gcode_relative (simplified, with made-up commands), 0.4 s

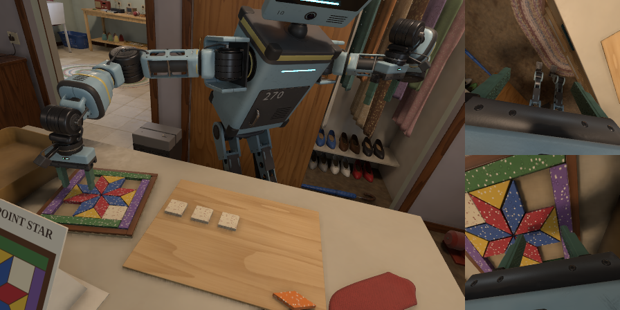R 132 -768 834, -1 0 -100, -54 -84 1, 64. L 406 149 1112, 0 0 -100, 0 -100 0, 110. Base. Camera 859 -741 1362, -69 49 -53, 52 85 11

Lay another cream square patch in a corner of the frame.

T1 G91 G1 X52.9 Y71.7 Z8.0 A0.0 B-0.2 C-3.5 S67.2
